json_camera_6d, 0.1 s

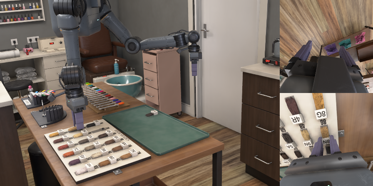R -247 129 1253, 7 95 30, -49 -23 84, 25. L 325 -128 1857, 7 95 30, -14 31 -94, 94. Base. Camera 511, -7 -95 -30
{"right": {"position": [-0.247, 0.129, 1.253], "rotation": [-0.867, 0.205, -0.455, -0.494, -0.225, 0.840], "gripper": 0.025}, "left": {"position": [0.325, -0.128, 1.857], "rotation": [0.988, -0.023, -0.152, -0.138, 0.306, -0.942], "gripper": 0.094}, "base": [0.000, 0.000, 0.000]}

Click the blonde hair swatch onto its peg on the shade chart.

{"right": {"position": [-0.245, 0.141, 1.258], "rotation": [-0.869, 0.204, -0.451, -0.490, -0.226, 0.842], "gripper": 0.001}, "left": {"position": [0.325, -0.128, 1.857], "rotation": [0.988, -0.023, -0.152, -0.138, 0.306, -0.942], "gripper": 0.094}, "base": [0.000, 0.000, 0.000]}
